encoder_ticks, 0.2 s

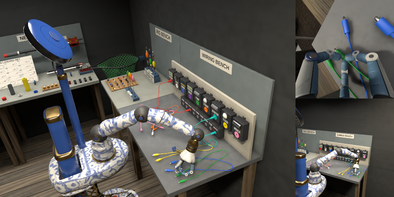R joints 34 56 -2 62 -22 85 -42, 422 -377 826, -52 -11 -85, 83 18 -53, 10, tips 0 -18 132, 9 4 133, -9 5 133. Torso joints 439. Base. Camera -45 -1334 1930, 28 83 -49, 92 -37 -10
2439,2686,2026,2749,1802,3017,1570,10,0,-18,132,9,4,133,-9,5,133,439,0,0,2048

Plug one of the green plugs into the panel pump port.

2439,2687,2026,2750,1802,3015,1571,0,0,-14,130,4,2,129,-4,2,129,439,0,0,2048
